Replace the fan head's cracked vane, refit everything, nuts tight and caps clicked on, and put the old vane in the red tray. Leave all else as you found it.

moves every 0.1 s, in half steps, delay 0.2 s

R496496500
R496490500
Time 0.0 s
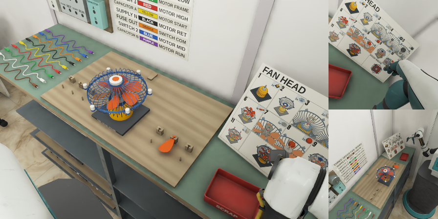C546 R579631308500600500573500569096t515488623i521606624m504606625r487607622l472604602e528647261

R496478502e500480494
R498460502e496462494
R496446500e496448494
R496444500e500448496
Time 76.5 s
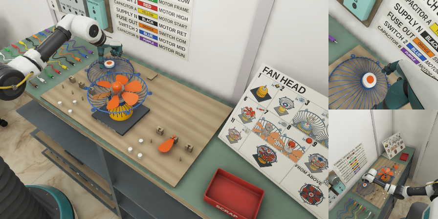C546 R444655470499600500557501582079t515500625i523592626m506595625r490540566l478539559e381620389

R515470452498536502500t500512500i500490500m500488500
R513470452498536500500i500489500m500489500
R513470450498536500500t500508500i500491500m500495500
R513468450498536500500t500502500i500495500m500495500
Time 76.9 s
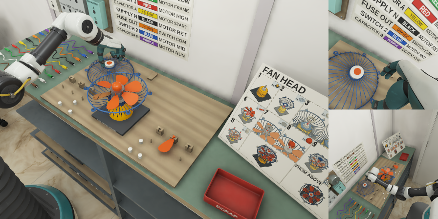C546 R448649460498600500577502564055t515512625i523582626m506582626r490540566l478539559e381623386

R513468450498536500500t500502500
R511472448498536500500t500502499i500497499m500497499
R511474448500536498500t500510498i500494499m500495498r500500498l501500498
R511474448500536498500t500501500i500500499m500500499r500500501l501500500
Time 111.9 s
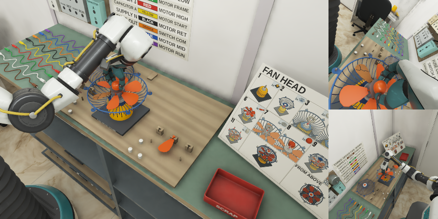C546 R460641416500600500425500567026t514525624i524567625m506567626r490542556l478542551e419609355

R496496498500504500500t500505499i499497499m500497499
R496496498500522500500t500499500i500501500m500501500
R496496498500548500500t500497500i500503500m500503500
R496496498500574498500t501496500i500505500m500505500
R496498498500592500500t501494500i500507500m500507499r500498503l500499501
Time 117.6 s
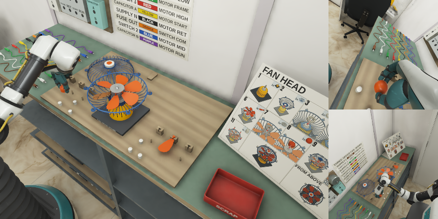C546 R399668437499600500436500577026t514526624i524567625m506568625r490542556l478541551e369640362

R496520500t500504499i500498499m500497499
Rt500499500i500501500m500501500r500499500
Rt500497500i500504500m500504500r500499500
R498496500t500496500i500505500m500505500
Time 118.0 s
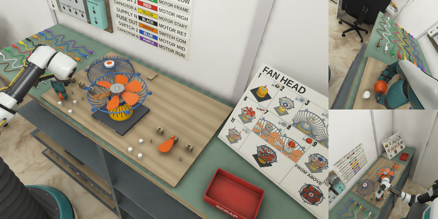C546 R398676437500600500437500578027t514525624i524568625m506568625r490543556l478541551e366640361

Rt501493500i500507500m500507500r500499504l500500503
Rt501495500i500505500m500505500l500499503
Rr500499508l501498506
Rl500499503
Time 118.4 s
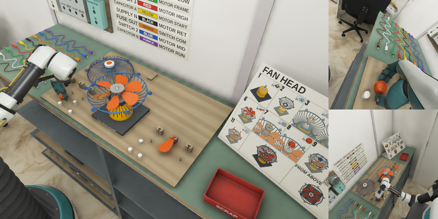C546 R398675437500600500437500578039t514520624i524574625m506574625r491541558l478541552e366640361

Rl500500503
Rm500499500r500500502l500500502
hold
Rl500500502
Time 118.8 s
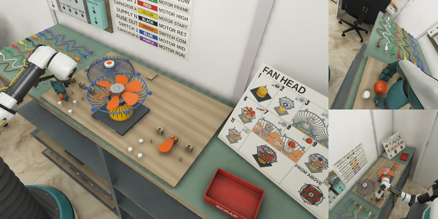C546 R398675437500600500437500578043t515518624i524576625m506576625r491540565l478540558e366640361

R498494500l500500501
R498480500
R500466500l501499501
R508454498498508500500
R518450494496516502500
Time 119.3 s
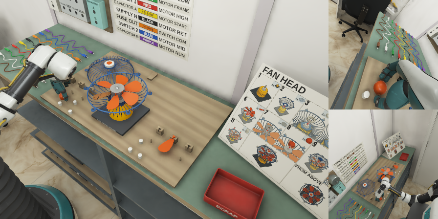C546 R398673437500600500437500578042t515518624i524576625m506575625r491540565l478540559e367640361

R522456494498516502500
R520464494498514500500
R510478496
hold
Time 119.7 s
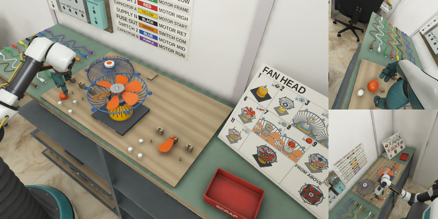C546 R402664436499600498445501583042t515518624i524576625m506575625r491540566l479539560e371639361

R498498500500500500500
hold
R498498500
Rt500497501i499504501m500496498
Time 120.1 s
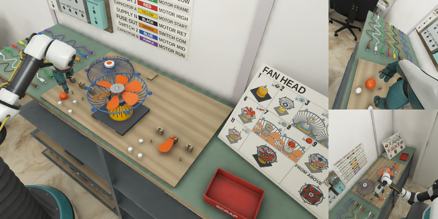C546 R403662436499600498447501585042t515518624i524576625m506575625r491540566l479539560e372639361

Rt500488502i497514502m499483488
Rt500478501i494523501m499470468
Rt500475498i493523498m500475458
Rt500481497i494516496m501487464
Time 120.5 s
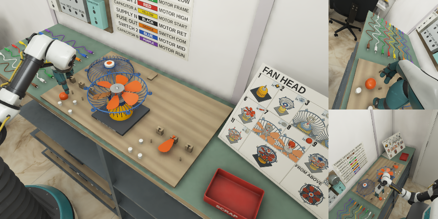C546 R403662436499600498447501585052t515507626i521590627m505557612r491540566l479539560e372639361

Rm501497484
Rm501498493
Rm500500496
R500494500500502500500t500505502i499494501
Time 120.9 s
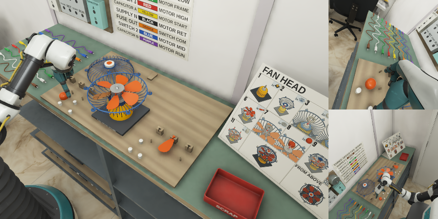C546 R403662436499600498447501585070t515488623i515603625m506543578r491540566l479539560e372639361

R516476494498508500500t500512502i499488501
R534454489498518498500i500489500
R548438483496526498500t500512500
R558428479494530498500i500494490
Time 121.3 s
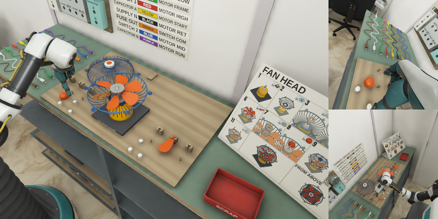C546 R407658435500600497452502588056t515496625i515591626m506544574r491540566l479539560e375639360

R562426479496532498500i500491485
R564432477496534500500t500501497i500496492
R568448475498534500500t500505493i500497493
R570464475500534498500t500504493i500499497
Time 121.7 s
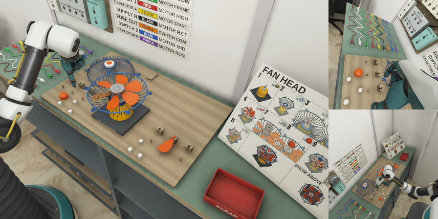C546 R420643430499600494475506597043t515504624i515581614m506544574r491540566l479539560e389634356

R572476475500534496500t500503493
R572486473500534496500t500504492
R573490471502534496500t500504492
R575492471504534496500t500502500i500498499
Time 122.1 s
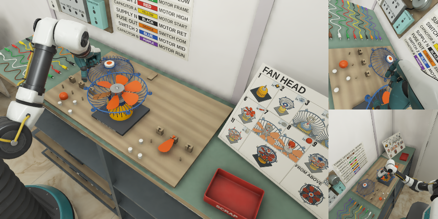C546 R437638424499600494500506600037t515510616i515580611m506544574r491540566l479539560e401629347

R577496469506534496500t500504502i501494499m500500498r499500498l500501498
R575502469506534498500t500501498i500501500m500499500r499500501l500501500
R562508475506528498500i500502500m500500501
R544512481504522498500l500500501
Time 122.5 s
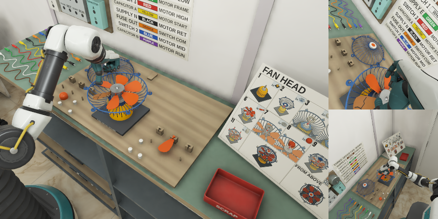C546 R454638418500600498525502597031t515514614i516577610m506544573r490540565l479539559e409623336

R522508490502512498500i500501500
hold
hold
R496498500500500500500
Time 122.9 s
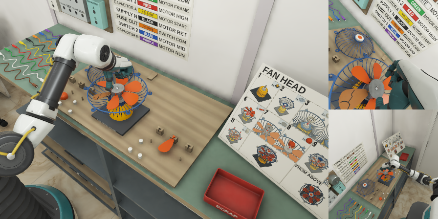C546 R460640416500600500535500594033t515514610i515580610m506544575r490540566l478540560e411622332

hold
R498500500
R498512500
R496526500
R496530500
